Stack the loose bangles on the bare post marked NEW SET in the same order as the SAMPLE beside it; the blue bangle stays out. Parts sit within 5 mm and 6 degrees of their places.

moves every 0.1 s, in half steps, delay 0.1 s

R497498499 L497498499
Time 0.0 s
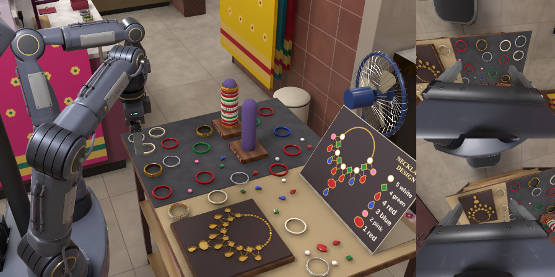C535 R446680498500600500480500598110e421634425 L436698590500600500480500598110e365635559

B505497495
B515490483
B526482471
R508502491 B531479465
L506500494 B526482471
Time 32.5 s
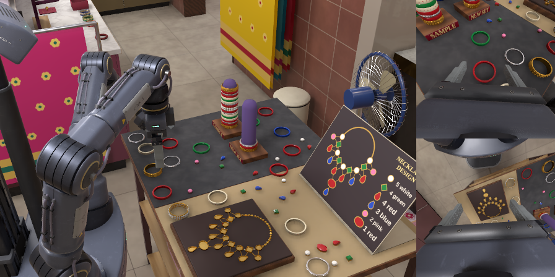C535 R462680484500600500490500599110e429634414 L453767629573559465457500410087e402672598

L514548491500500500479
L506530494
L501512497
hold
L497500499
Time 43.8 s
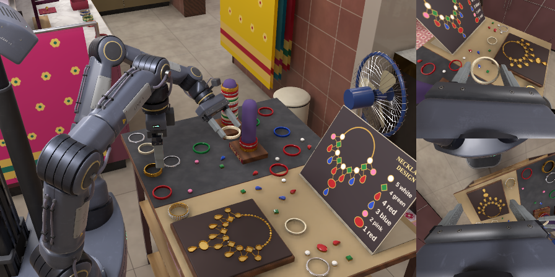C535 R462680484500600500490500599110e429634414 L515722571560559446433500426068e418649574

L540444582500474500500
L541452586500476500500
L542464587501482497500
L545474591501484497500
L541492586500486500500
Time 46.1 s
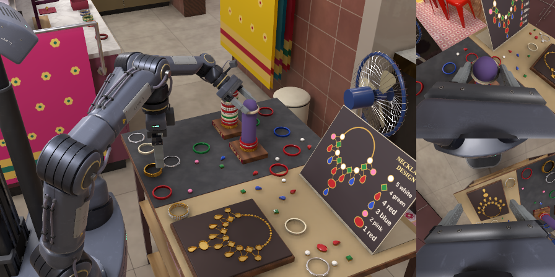C535 R462680484500600500490500599110e429634414 L535727611573559465457500410068e433668584

L497592499
L497594499
L497590497
L497576499
L499556498
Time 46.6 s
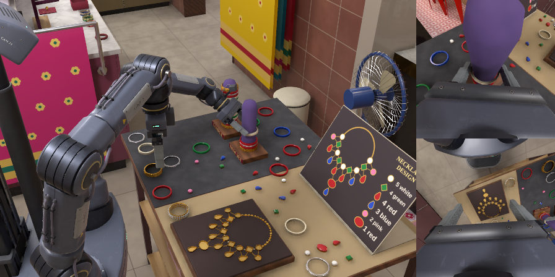C535 R462680484500600500490500599110e429634414 L535752611573559465457500410068e436679590

L499538498500500500519
L497518499
hold
hold
hold
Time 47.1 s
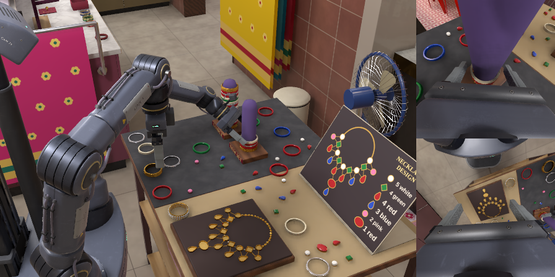C535 R462680484500600500490500599110e429634414 L534760611573559465457500410087e437685592

hold
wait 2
L479482507
L457466518
L433454527
L417456528500504500500
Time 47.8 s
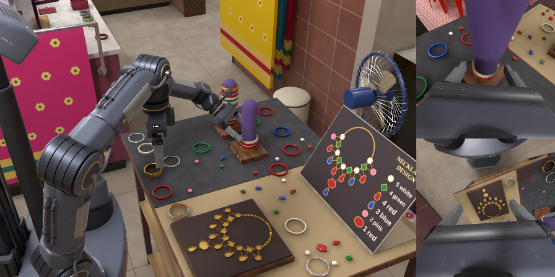C535 R462680484500600500490500599110e429634414 L529755614573559465457500410087e434681593

L403478524500512500500
L392504517500518500500
L387516514500522500500
L385520513500526500500
L394526510500524500500
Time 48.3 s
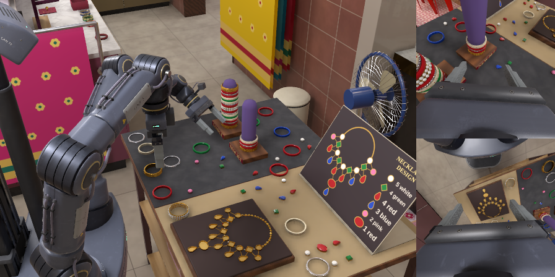C535 R462680484500600500490500599110e429634414 L501753620568559456445500417087e420675595

L408532508500518500500
L441538500501510502500
L473538494501506502500
L492524494500504500500
L497508497
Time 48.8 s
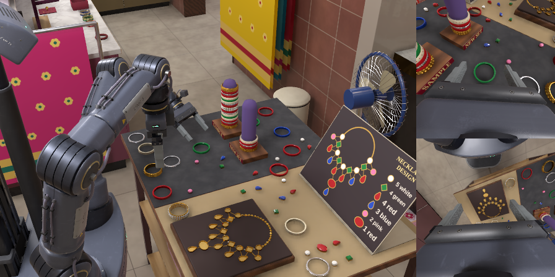C535 R462680484500600500490500599110e429634414 L485763621562559448435500424087e414679599

hold
hold
hold
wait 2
L508522491
L516544484
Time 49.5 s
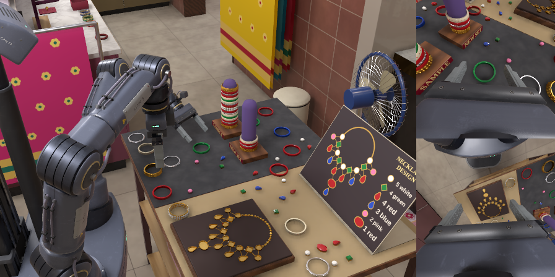C535 R462680484500600500490500599110e429634414 L485764621562559448435500424087e414680600

L516552484
L509546489500500500479
L504530492
L501512496
hold
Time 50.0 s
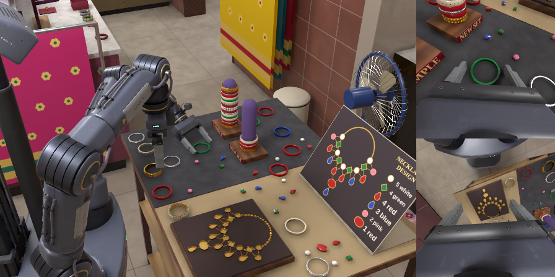C535 R462680484500600500490500599110e429634414 L488775618561559447435500424087e417688602

L497500499
hold
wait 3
L497496499
L499490498
L499470498
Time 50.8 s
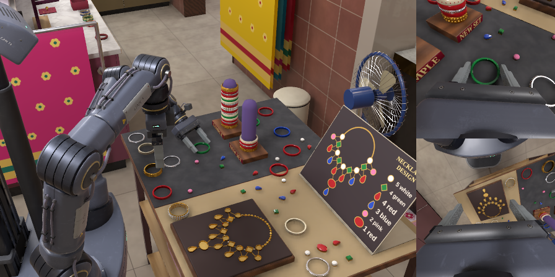C535 R462680484500600500490500599110e429634414 L488776618561559447435500424068e418688602

L501446496
L505420496500496500500
L511402496500490500500
L520394496500484500500
L525394494500480500500e480430464
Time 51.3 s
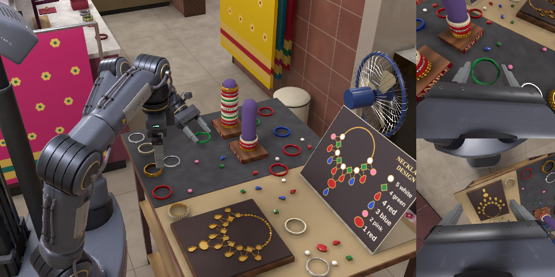C535 R462680484500600500490500599110e429634414 L489760618563559450438500422068e416677598

L534392494499478498500
L539396492499478498500
L549398489500482500500
L553400490500488500500
L558406490500494500500
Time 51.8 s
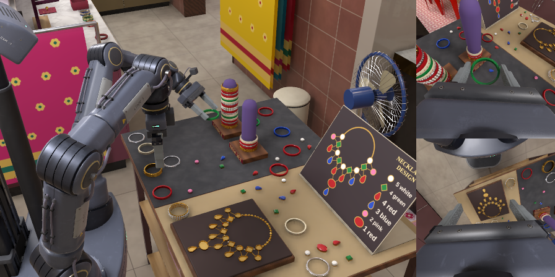C535 R462680484500600500490500599110e429634414 L500732617572559462454500411068e413659587

L563414489
L576422487
L585436484
L587462483
L585486484
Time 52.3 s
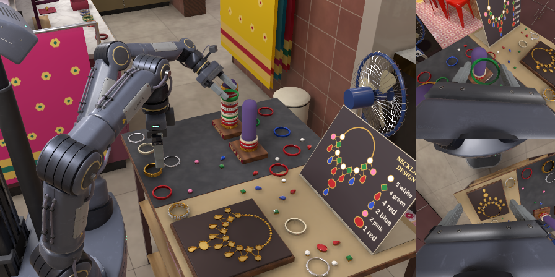C535 R462680484500600500490500599110e429634414 L519711614572559464456499410068e421658582

L567504487501498497500
L547510490
L521506493
hold
hold
